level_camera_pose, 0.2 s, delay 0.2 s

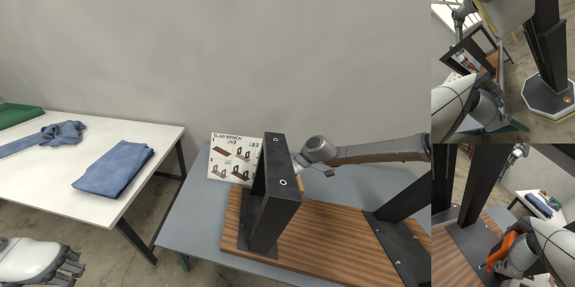R 280 541 380, 2 100 -1, -99 2 -11, 36, tips 14 24 134, 25 75 135, 6 76 136, -12 71 131. L -367 471 75, 0 100 0, -100 0 -9, 22, tips 15 -32 134, 26 -70 135, 7 -69 135, -11 -44 71. Base. Head -2 37. Camera 1421, 0 61 79, 100 0 0
R570635345502600499401502489036t500500500i500500500m500500500r500500500 L408618269500600500400500491022t500500500i500500500m500500500r500500500 B500500500 E500500

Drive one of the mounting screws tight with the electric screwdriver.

R570637345502600499401502489021t502541484i498476492m499486496r501494498 Lr500500499
